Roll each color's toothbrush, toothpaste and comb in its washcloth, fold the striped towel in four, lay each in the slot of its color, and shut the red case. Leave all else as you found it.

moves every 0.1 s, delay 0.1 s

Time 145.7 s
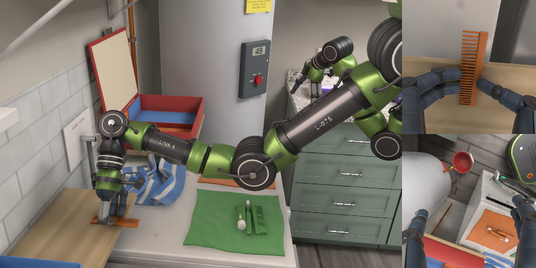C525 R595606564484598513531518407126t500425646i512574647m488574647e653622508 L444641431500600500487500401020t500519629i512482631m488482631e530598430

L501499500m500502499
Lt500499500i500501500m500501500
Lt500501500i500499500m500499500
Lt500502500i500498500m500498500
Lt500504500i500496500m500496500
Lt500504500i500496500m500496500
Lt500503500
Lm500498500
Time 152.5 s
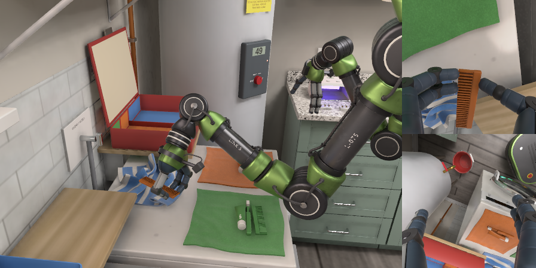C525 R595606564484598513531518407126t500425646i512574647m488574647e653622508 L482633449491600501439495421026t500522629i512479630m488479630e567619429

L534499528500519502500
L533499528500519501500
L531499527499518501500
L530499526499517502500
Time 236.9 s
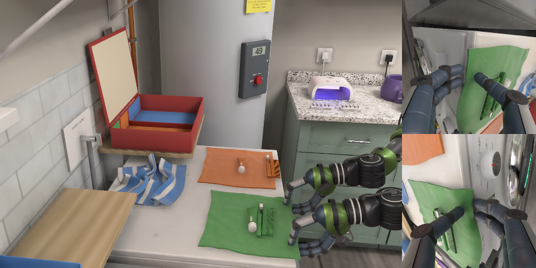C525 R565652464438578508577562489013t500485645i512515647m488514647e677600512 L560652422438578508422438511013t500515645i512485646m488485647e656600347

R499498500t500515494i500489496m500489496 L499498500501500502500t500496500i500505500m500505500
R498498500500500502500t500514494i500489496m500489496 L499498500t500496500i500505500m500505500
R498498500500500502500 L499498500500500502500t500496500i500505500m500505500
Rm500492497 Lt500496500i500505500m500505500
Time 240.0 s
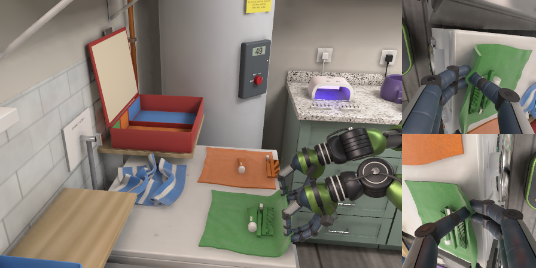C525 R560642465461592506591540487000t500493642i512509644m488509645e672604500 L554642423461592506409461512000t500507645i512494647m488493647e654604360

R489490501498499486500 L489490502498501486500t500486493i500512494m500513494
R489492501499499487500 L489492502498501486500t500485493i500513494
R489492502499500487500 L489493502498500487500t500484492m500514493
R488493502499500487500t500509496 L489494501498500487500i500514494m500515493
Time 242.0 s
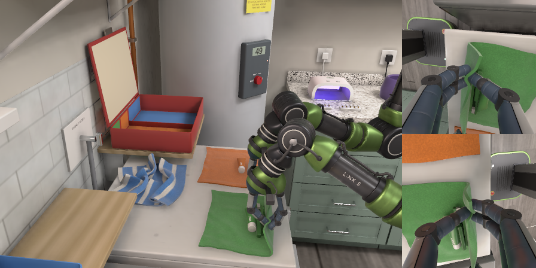C525 R546636467514599498598486487000t500494642i512508645m488509646e634607484 L540636425514599498402514514000t500507645i512494647m488493647e621607385

R490502501499500489500 L490501501498500489500
R488503502499500488500 L488502501498499488500
R488503502499500489500 L489503501498499488500
R490502501499501489500 L490503501499500489500
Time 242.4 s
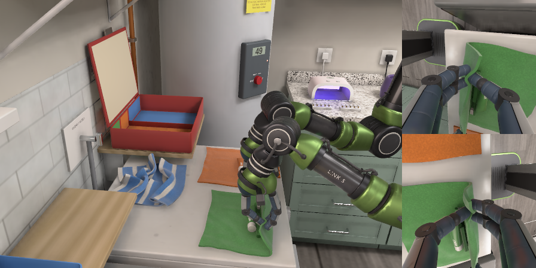C525 R542637467526596497595473487000t500494642i512509645m488509646e624604483 L537637426527596496405527513000t500506645i512494647m488493648e611604389

R491502501498500490500 L491503501499500489500
R491503501498500490500m500490496 L491503501499500490500
R490504502498500490500 L490503501498500490500
R490504502499500490500 L490504501498500490500
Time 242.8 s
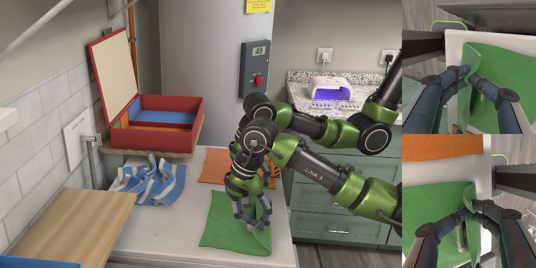C525 R539638468538592495591461487000t500494642i512509645m488509646e615601482 L533638426539592495409540512000t500506645i512494647m488493648e603601392

R490505502499500490500 L490505501499500490500
R490506501499500490500 L491506501499500490500
R491507501499500490500 L491507501499500490500
R491507501499500490500 L491507501499500490500
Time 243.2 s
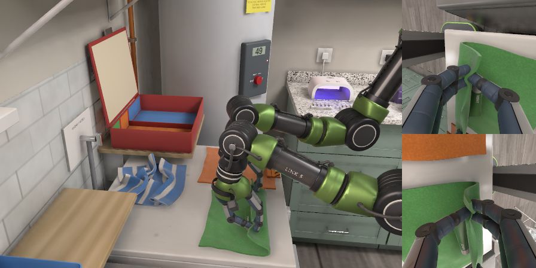C525 R535640468550586493585450488000t500494642i512509645m488509646e606597482 L530640426551586493415551511000t500506645i512494647m488493648e594597395

R491507502499500491500 L491507501499500491500
R492507501498500492500 L492507501499500492500
R495505501499500495500 L495505501499500495500
hold
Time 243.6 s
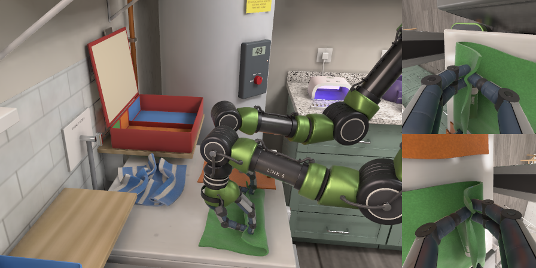C525 R532643469560580492579440489000t500494642i512509645m488509646e599593481 L527643427560579492421561511000t500506645i512494647m488493648e587593397

hold
R502499500500500500500 L501499500500500500500
hold
hold
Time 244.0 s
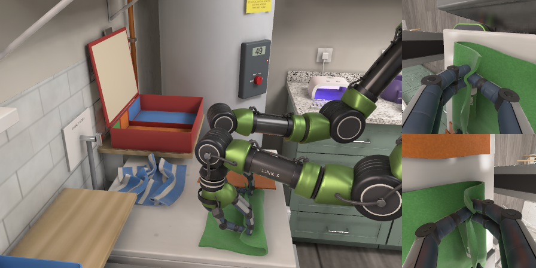C525 R532643469561579492578439489000t500494642i512509645m488509646e598593481 L526643427561579492422562511000t500506645i512494647m488493648e586592398

R499502500499500496500 L499502499499500496500
R497504500499500492500 L498505500499500493500
R497505501498500491500 L497505500499500492500
R497504501499500493500t500507498i500493497m500491496 L498505500499500493500m500515493
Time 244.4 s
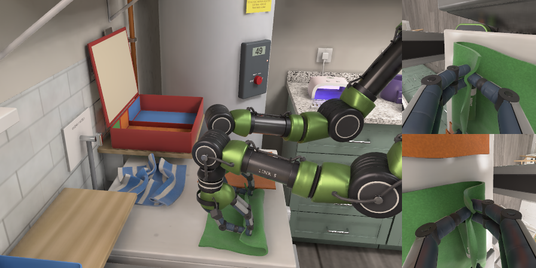C525 R531644469565575491575434489000t500494642i512509645m488510646e594590481 L526644427565575491425566510000t500506645i512494647m488493648e582589399

R498502500499500496500t500505499i500495498m500493497 L498502500t500490495i500510495m500510495
R499500500t500503499m500494497 L499500500t500498498i500502497m500503497
R499499500t500500501i500498498m500496498 L499499500t500509501i500492499m500493499
Rt500494502i500502500m500501500 Lt500505501i500497499m500497499
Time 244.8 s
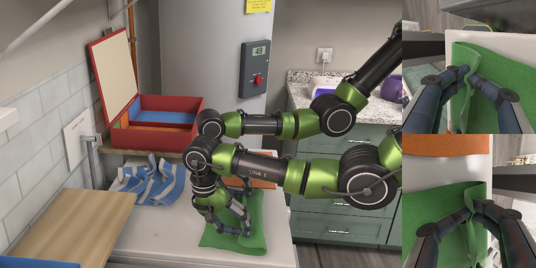C525 R530645469569572490571430490000t500494642i512509646m488510646e591588481 L525645427569572490429570509000t500506644i512492647m488492647e580587399

R498499501t500488503i500507501m500506500 L498499500t500513501i500490500m500490499
R497499501 L497498500t500506500i500495500m500495500
R495497501500500501500t500490502i500508501m500508501 L495497501500500501500t500507500i500493500m500493500
R495496500501500502500t500495501 L495496501501500502500
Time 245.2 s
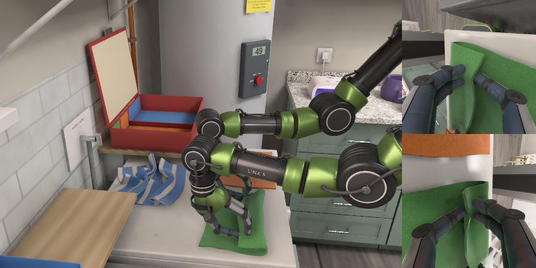C525 R529645469569572490571430490015t500484645i512515646m488515646e590587481 L524645427569572490429569509016t500517645i512485646m488485646e578586400

R494494501501500505500t500496500i500505500m500505500 L494494501501500505500t500504500i500495500m500495500
R493492501501500507500t500497500i500504500m500504500 L493492501501500507500t500504500i500495500m500495500
R491489501501500511500t500496500i500504500m500504500 L491490501501500511500t500504500
R490488501502500514500t500496500i500504500m500504500 L490488502502500514500t500504500i500496500m500496500
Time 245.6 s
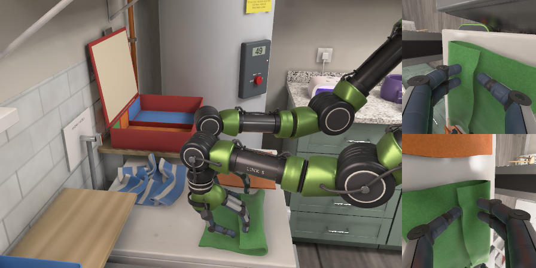C525 R527643470565576491575435490026t500478646i512521647m488521647e591588481 L521643428564576491425565510026t500522645i512479646m488479646e580587399

R489489501502500516500 L489489501502500516500
R490491502502500517500t500498500i500502500m500502500 L490491501502500517500t500502500
R490494501502500517500 L490494501502500517500
R491497501502500516500t500499500i500501500m500501500 L491497501502500517500t500501500i500499500m500499500
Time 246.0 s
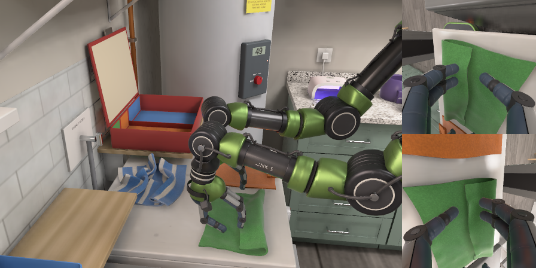C525 R522640470549587493586451488033t500475646i512524647m488524647e597592482 L516640428549587493414549511033t500526645i512476646m488476646e585592398

R491500501503500516500t500499500i500501500m500501500 L491499501502500516500m500499500
R491501501503500516500t500499500i500501500m500501500 L491501501502500516500t500501500i500498500m500498500
R491502501503500517500i500501500m500501500 L491502501503500517500i500499500m500499500
R492504501502500517500 L492504501503500517500
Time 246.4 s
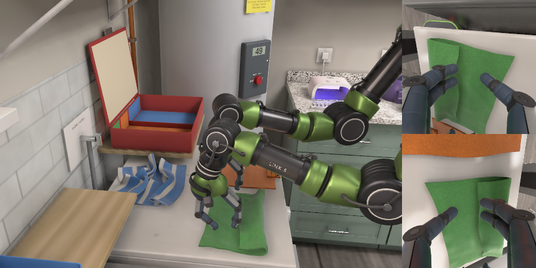C525 R518640471531595496594469487035t500474646i512525647m488525647e603596481 L512640429531595496406531512035t500527645i512475646m488475646e592596396

R492506502502500518500 L492506501502500518500
R493507501502500517500 L493507501502500517500
R495505501502500512500 L495506501501500512500
R498503500 L498503501501500506500
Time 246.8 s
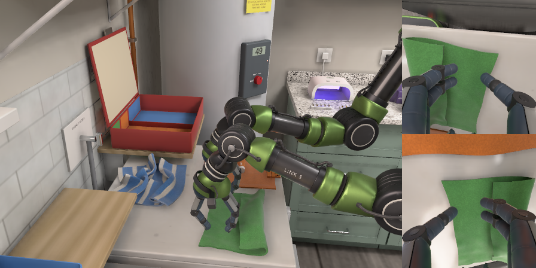C525 R514643471511599499598489486035t500473646i512526647m488526647e611600482 L509643429510599498401510513035t500527645i512474646m488474646e599600393

R500501500500500502500
hold
hold
hold
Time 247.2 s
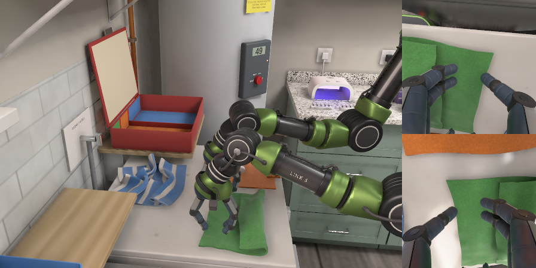C525 R514643471507600499599492486035t500473646i512526647m488526647e612600482 L508643429507600499401507513035t500527645i512474646m488474646e600600393

hold
R502498500 L502498499
R502498500
hold
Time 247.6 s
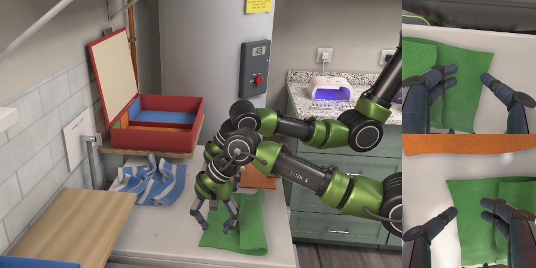C525 R514643471508600499599492486035t500473646i512526647m488526647e612600482 L508643429507600499401507513035t500527645i512474646m488474646e600600393

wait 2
R501504499501500503500t500503499i500498499m500498499 L499504501501500503500t500498500i500501500m500501500
R501508499501500506500t500506498i500496499m500495499 L497508501501501506500t500494498i500504499m500504499
R502511499501500507500t500502500i500499500m500498500 L497510501501501507500t500499500i500501500m500501500
R501509500501500506500t500506498i500495499m500495499 L497509501t500494498i500505499m500505499
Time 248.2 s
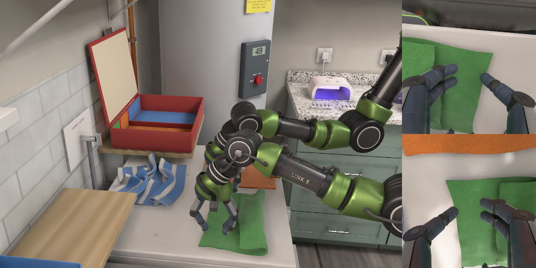C525 R514645471504600500599496486029t500477645i512523646m488523646e615601482 L507645429503600500401503514030t500523645i512476646m488476646e602601393

R501508500t500500501i500499500m500499500 L499508501501500503500t500500501i500501501m500502501
R500507500t500505499i500496499m500496499 L499508500t500497500i500502500m500502500
R501506500t500498501i500501501m500501501 L500506500t500502501i500499501m500499501
R501505500i500501501 L500505500i500500501
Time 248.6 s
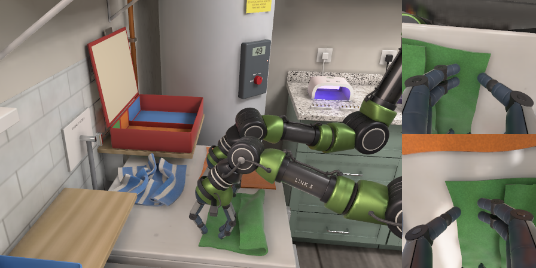C525 R514648471500600501599500486023t500480644i512521646m488520646e616602482 L506648430500600500401500514026t500522645i512478646m488478646e603601392

L501502500
hold
hold
Li500500499
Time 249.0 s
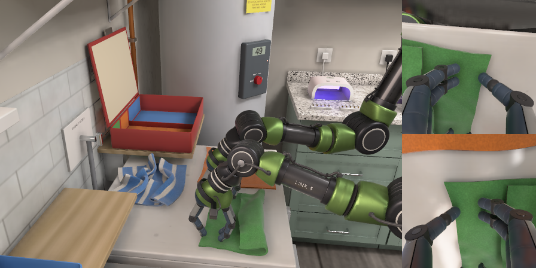C525 R514649471500600501599500486027t500478645i512522647m488522647e617602482 L506649430500600501401500514028t500523645i512478646m488478647e603601392

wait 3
R501500500 L501500500
R501501500 L501501500
R501502500 L501502500
R501503500 L501502500
R501503500 L501502500
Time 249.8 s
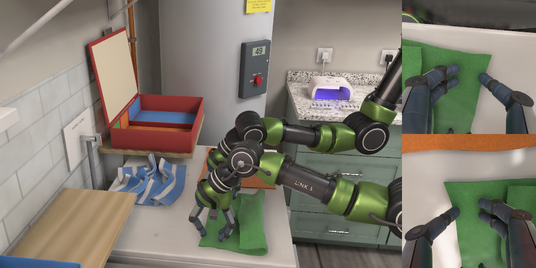C525 R514650471500600501599500486027t500478645i512522647m488522647e617602482 L506650430500600501401500514028t500523645i512478646m488478647e603601392

R501503500 L501502500
Rt500501500i500498500m500498500 Lt500498500i500501500m500502499
R502502500t500504499i500496499m500496499 L502501499t500494498i500504499m500506498
R503502500t500509497i500493498m500493498 L503501499t500489496i500508498m500509497
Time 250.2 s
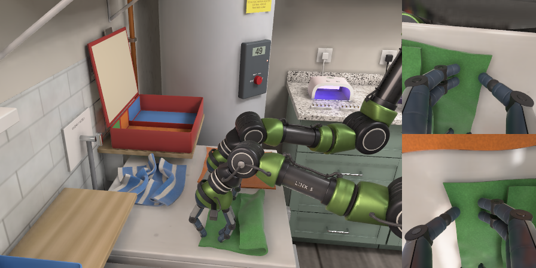C525 R514650471500600501599500486026t500478645i512521646m488521646e617602482 L506650430500600501401500514027t500522645i512478646m488479646e603601392

R503502499t500514495i500489497m500489497 L503502499t500486495i500511497m500512497
R504502499t500513495i500490497m500490497 L503501500t500489496i500510497
Rt500509497i500492498m500492498 L503501500t500492497i500507498m500507498
R504500500t500506499i500494499m500494499 L504500500t500495499i500506499m500506499
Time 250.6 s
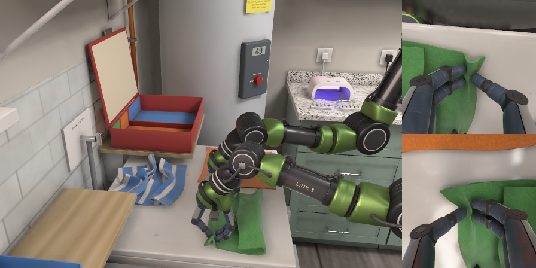C525 R515651471500600501599500486002t500492640i512511643m488510643e618602482 L507650430500600501401500514003t500509640i512488643m488490643e604602392

R503500500t500503500 L504501499
R503501500t500504499i500495499m500495499 L504501499t500496499i500505499m500505499
R503502499t500504499i500496499 L504501499t500494499i500505499m500505499
R504502499t500506498i500495499m500494499 L504502499i500505499m500506499
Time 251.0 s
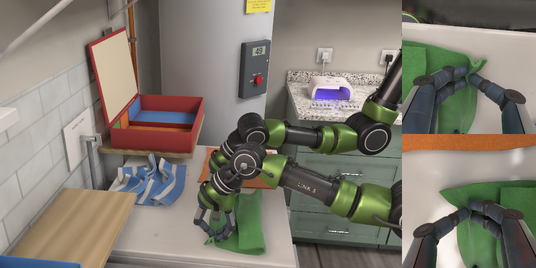C525 R516651471500600501599500486000t500493641i512508643m488508644e618603482 L508651430500600501401499514000t500508641i512491644m488492644e605602391

R504501500 L504502499i500506498m500506498
R504502500t500507497i500495498m500494498 L504502499t500493498i500507498m500507498
R504502500t500508497i500494498m500494498 L504503499t500492497
R504502500 L504503499i500507498
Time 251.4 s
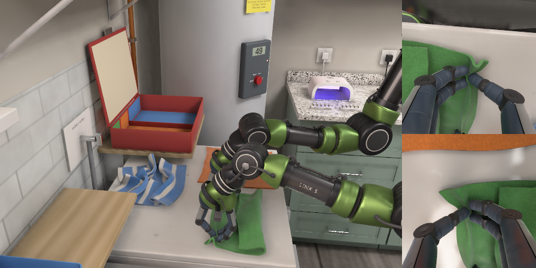C525 R516651471499600500599501486000t500492642i512507644m488507644e619603482 L509650429499600501401499514000t500508642i512491644m488492645e605602391

R505502500 L504502499m500508497
L504502499
Rm500493498
R502503499 Li500507497
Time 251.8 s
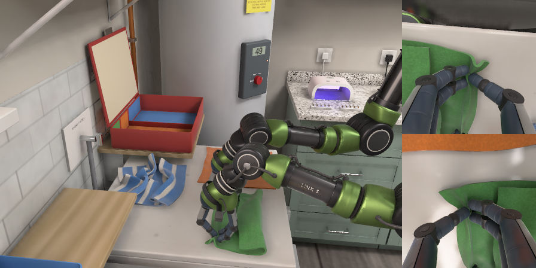C525 R517650471499600500599501486000t500493642i512507644m488507644e620603483 L510650429499600501401499514000t500508642i512491644m488492645e606603391

Rt500509497i500494498
hold
R502502500m500493497 Lt500491497
Rt500509496i500493497
hold
Lt500491496i500508497
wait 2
R502500500 L502501499499500500500
R502498500500500499500 L502498499
R502495500 L503496500499499499500
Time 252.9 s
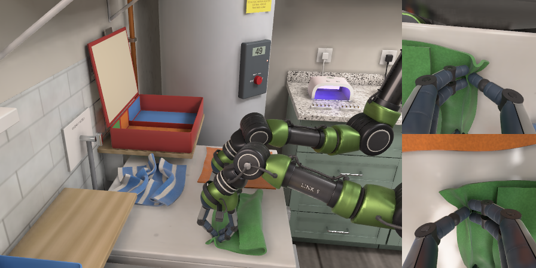C525 R517650471499600500599501486000t500493642i512507644m488507645e620603483 L510650429499600500401499514000t500507642i512491645m488492645e606603391

R502493500 L503494500
R502491500499500500500 L503492500
R502491500m500492497 L503490500
R503490500t500509496 L504490500500500501500
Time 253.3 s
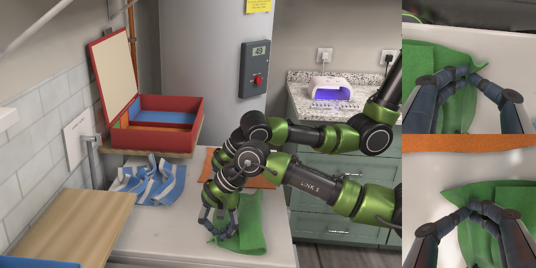C525 R518648471500600500599500486000t500493642i512507644m488507645e620603483 L510648429500600500401500513000t500507642i512491645m488492645e606603391

R504490500500500501500 L504489499
R506489499501500502500 L506489499500500503500
R508489499501500504500 L507488499500500504500
R509488499501500505500 L509489499500500505500
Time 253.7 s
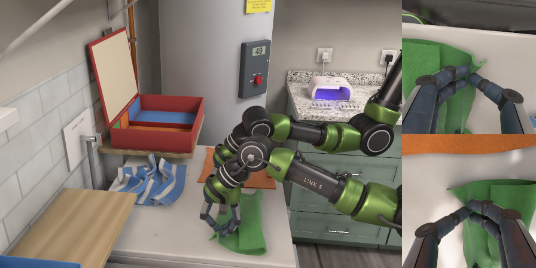C525 R519645471499600500599501486000t500493642i512507644m488507645e622604483 L512645429498600500401498513000t500507642i512491645m488492645e608603390

R510489499501500505500 L510489498500500505500
R510490498501500505500 L510490498501500505500
R511491498501500506500 L511492498501500505500
R512493498501500507500 L511492499501500506500
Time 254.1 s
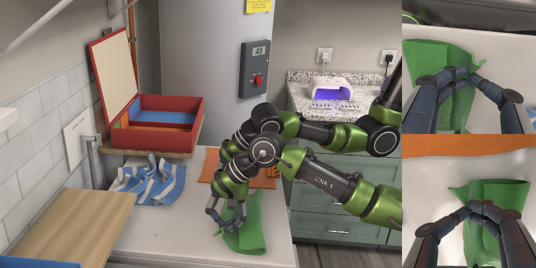C525 R522641470492600501599508486000t500493642i512507644m488507645e627605483 L515641429492600500401492513000t500507642i512491645m488492645e613605389

R513493499501500507500 L513493499501500507500
R514494499501500508500 L514493499501500508500
R514494498501500508500t500510496 L515495498501501508500
R510496498 L511496498501500506500
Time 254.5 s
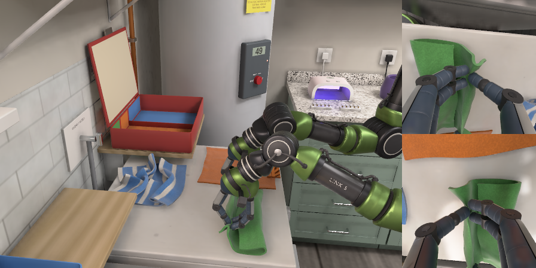C525 R526639470483599502598517487000t500493643i512507644m488507645e636607484 L519639428484599502402484513000t500508642i512492645m488492645e621607385

Ri500492497
R502499500500500501500 L501499500500500501500m500509497
Rm500491496
hold
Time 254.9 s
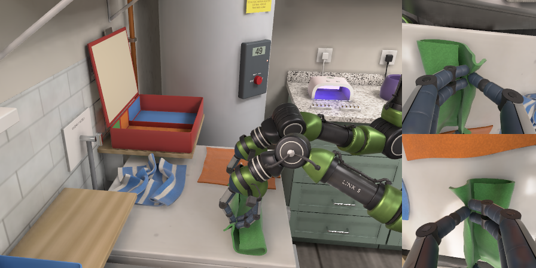C525 R528638469480598503597520487000t500493643i512507645m488507645e638607485 L520638428480598502403480513000t500508642i512492645m488492645e623607384

Rt500510495 Lt500490496
Li500508497
R503499499500500502500 L504499499500500502500m500509496
R507499499501500505500 L508499499501500506500i500509497
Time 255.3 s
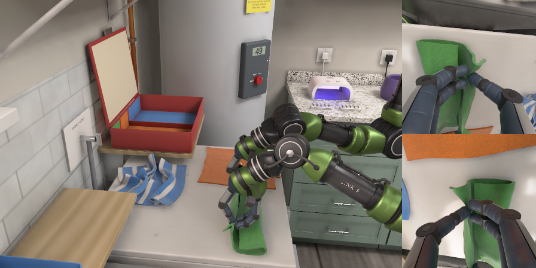C525 R528638469480598503597521487000t500493643i512507645m488507645e638607485 L520638428480598502403480513000t500508643i512491645m488492645e623607384

R511499498501500508500 L512499498501500509500
R513499498501499510500 L514498498502500511500
R513498498501500511500 L514498497502500511500t500489495
R513499499502500511500 L513499498502500510500
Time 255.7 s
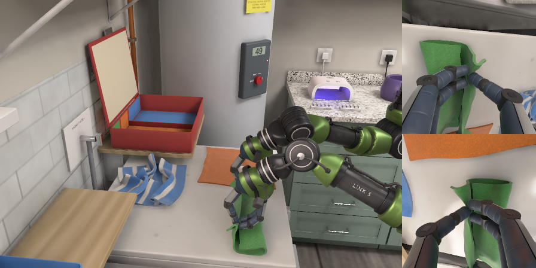C525 R531638469471595504595530487000t500493643i512507645m488507645e647608487 L524638427470595504406470513000t500508643i512492645m488492645e631608380

R513500499502500510500 L513500498501500510500
R512500499501500509500 L512500498501500510500m500510496
R512500499501500509500 L513500498501500510500
R512500498501500509500 L513500499502500509500
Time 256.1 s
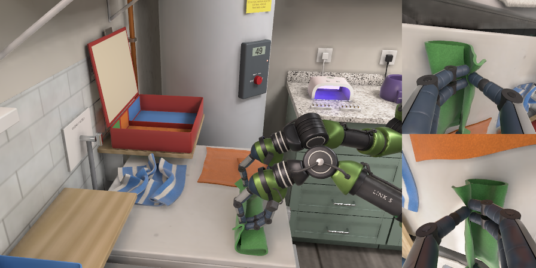C525 R534638469459591505590541488000t500493643i512507645m488507645e655608490 L528638427459591505410458512000t500508643i512492645m488492645e639608375

R513501498501500509500i500492497 L513501498502500509500
R513502498501500509500 L512502498501500508500
R512503499501500509500 L512503498501500508500
R512504499501500508500 L511504499501500508500
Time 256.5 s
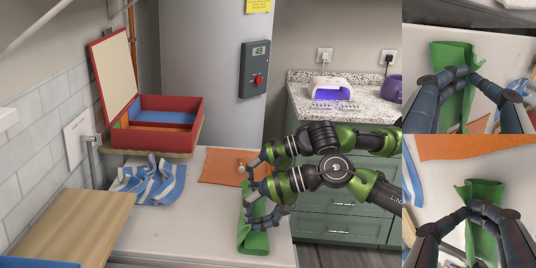C525 R538638468450586507585551488000t500493643i512507645m488507645e663607493 L532638426449586507415449511000t500508643i512492645m488493645e645607370

R511505499501500508500 L511505499501500508500
R511505498501500508500 L512505499501500508500
R512506498501500508500 L512506498501500508500
R512506498501500508500 L512506498501500508500
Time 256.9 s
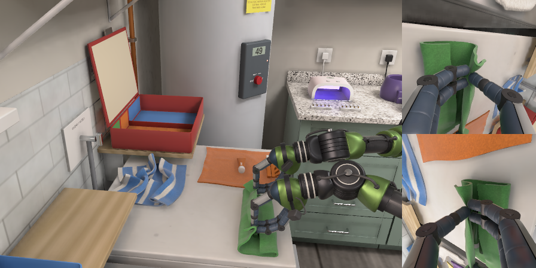C525 R542640468442581508580559489000t500493643i512507645m488507645e668605496 L535640426441581508420441511000t500508643i512492645m488493645e650606365

R510505499501500506500 L509505498501500506500
hold
hold
L501500500
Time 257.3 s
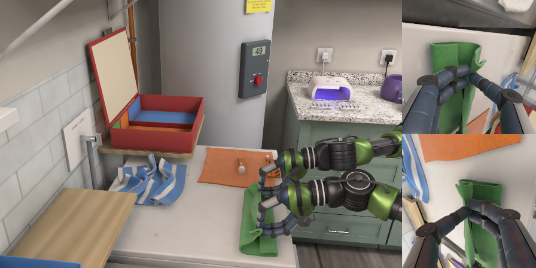C525 R545641467436577508576564490000t500493643i512507645m488507645e671605498 L538641425436577508424436510000t500508643i512492645m488493645e652605363

hold
hold
hold
R496495501499500496500 L495496500499500496500
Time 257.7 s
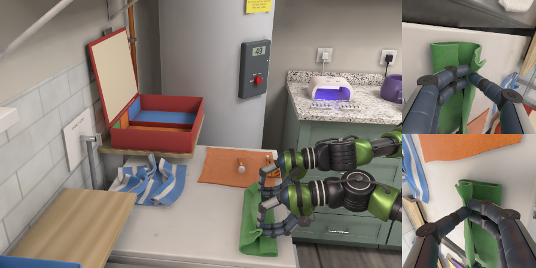C525 R544641467437577508576564490000t500493643i512507645m488507645e671605498 L538641426436577508424436510000t500508643i512492645m488493645e652605363

R490491502499500491500 L489492501499500491500
R485489502498500488500 L484489502499500488500
R484490502499500486500 L483489503499501486500
R483492502498500486500 L482492502498501485500
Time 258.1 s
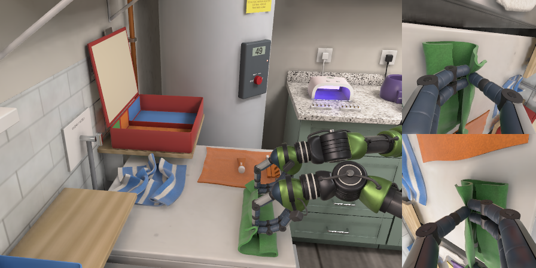C525 R540639468446584507583554488000t500493643i512507645m488507645e665606494 L533639426446584507417446511000t500508643i512492645m488493645e647607369

R483493502498499485500 L482493502498501485500
R482496502498499484500 L482495503498500485500
R482497502498500484500 L482497503497500484500i500509496
R481499502498500483500 L481499503497500483500
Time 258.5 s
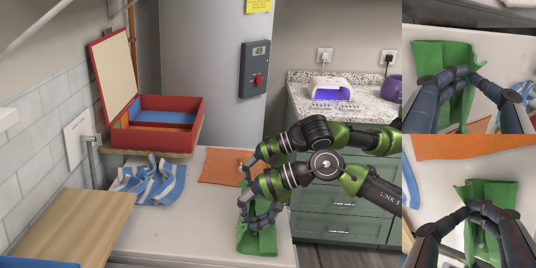C525 R534637469463593505592537488000t500493643i512507645m488507645e652608488 L527637427463593505408462512000t500508643i512492645m488493646e636608377

R480499502498500483500 L480499503497500483500
R480499503498500484500 L480500503498500484500
R481500503498500485500 L481500503498500485500
R483502502498500487500 L483502502499500487500
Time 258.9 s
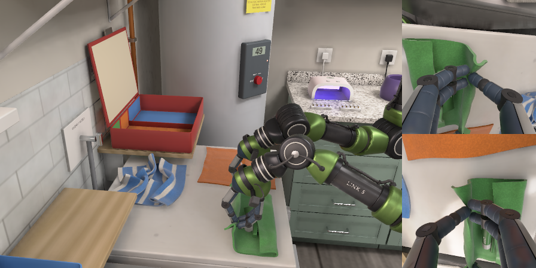C525 R527638469482598502597518487000t500494643i512507645m488507645e636607485 L520638428482598502403482513000t500508643i512492645m488492646e621607385

R484504502499500488500 L484503502499500488500
R485506502499500490500 L485506502499500490500
R485509502499500491500 L485508502499500491500
R486511502499500493500 L486511501499500493500
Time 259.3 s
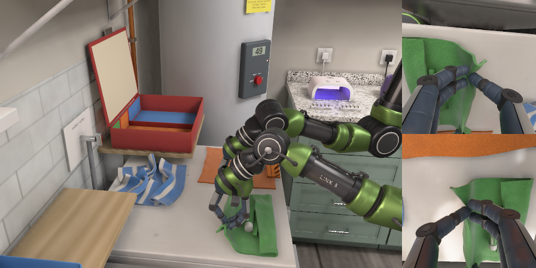C525 R522640470496600501599505487000t500494643i512507645m488507645e625605483 L515640429496600501401495514000t500507643i512492645m488492646e611604389

R488512502 L487512501499500496500
R490514501500500498500 L490514502499500498500
R491515501 L491515502
R492514501 L493514501
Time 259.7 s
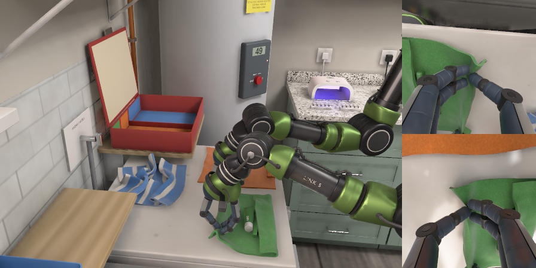C525 R517645471500600500599500487000t500494643i512507645m488507645e619603482 L510645429500600500401500514000t500507643i512492645m488492646e606602391

R494511501t500508497i500493497m500492497 L494511500t500490496i500508497m500509496
R496507501t500506498i500494498m500494498 L497507500t500492497i500507497m500508497
Rt500505498i500495498 L498503500t500493497i500506497m500507497
Rt500502499i500497499m500497498 Lt500496499i500504498m500504498
